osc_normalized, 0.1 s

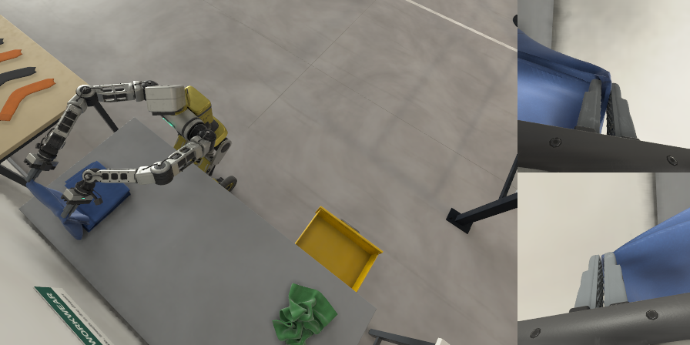R 744 -181 1031, 90 6 -42, -42 -4 -91, 4. L 725 76 1029, 90 6 -43, 43 3 90, 8. Base. Camera 449 859 2217, -34 -25 -91, -68 73 6

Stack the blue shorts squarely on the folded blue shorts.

[-0.047, -0.005, -0.044, 0.000, 0.000, 0.000, 0.98, -0.045, -0.002, -0.038, 0.000, 0.000, 0.000, 0.90, 0.000, 0.000, 0.000]
